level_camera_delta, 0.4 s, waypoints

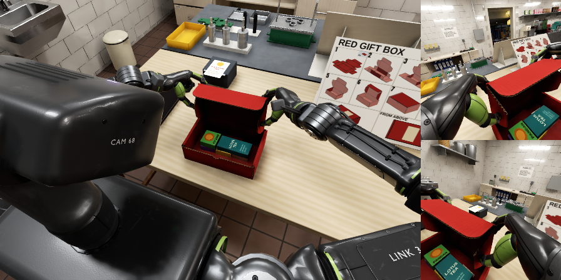R 134 520 534, -46 82 34, 15 -31 94, 58, tips 15 8 124, 24 80 126, 6 80 125, -10 40 66, -22 39 59. L -64 522 612, 57 82 -7, -53 31 -79, 53, tips 14 -12 124, 24 -81 125, 6 -81 125, -10 -40 66, -21 -39 60. Base. Camera 1549, -4 77 64, 100 5 0

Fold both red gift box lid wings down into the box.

R500502502499500500495t503504500i500500499m500500500r500500501l500500500 L501502501500500500499t503499501i500500500m500501499l500500500 B500500500
